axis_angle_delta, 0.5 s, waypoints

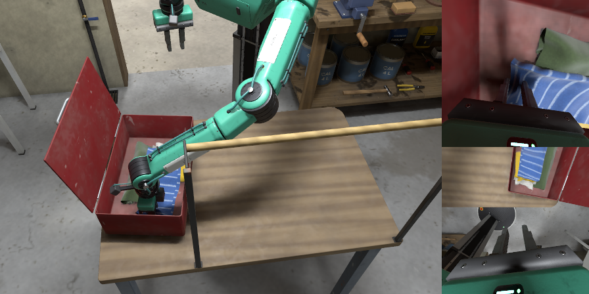R 353 -20 364, 1 -1 -100, 81 -58 1, 30. L 708 151 17, -2 -1 -100, -82 -57 2, 27. Base. Camera 1088 704 1091, -51 -38 -77, -60 80 0

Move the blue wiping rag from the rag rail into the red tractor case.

right position: 0.1 0.0 0.0; rotation: -0.06 0.28 -0.96 0.6
left position: -0.6 -0.4 -0.1; rotation: -0.90 -0.29 -0.33 0.3; gripper: 1.8
base: 0.0 0.0 -0.1
